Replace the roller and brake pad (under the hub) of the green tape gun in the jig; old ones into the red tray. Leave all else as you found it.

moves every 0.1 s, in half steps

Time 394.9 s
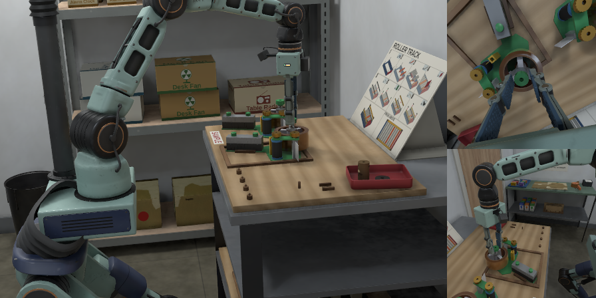C518 R544625701500600500515500599035e465539666

R500500500500388500500
R500500500500388498500
R500500500500390498500
R500500500500388500500
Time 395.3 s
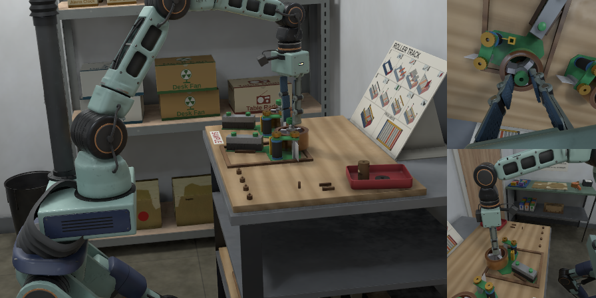C518 R544625701500600500436500577035e467538662

R500500500498388500500
R500500500498390500500
R500500500500388500500
R502500498500390500500
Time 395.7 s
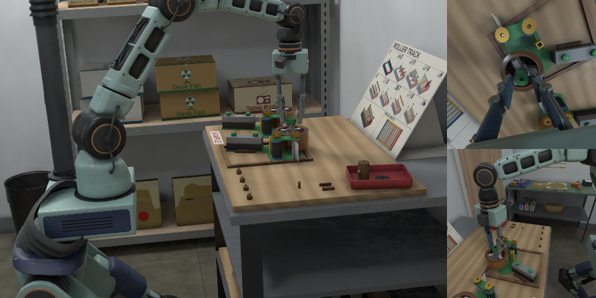C518 R545625701500600500400500504035e470538658

R500500500500390500500
R500500500500392500500
R500500500500422500500
R500500500500468500500
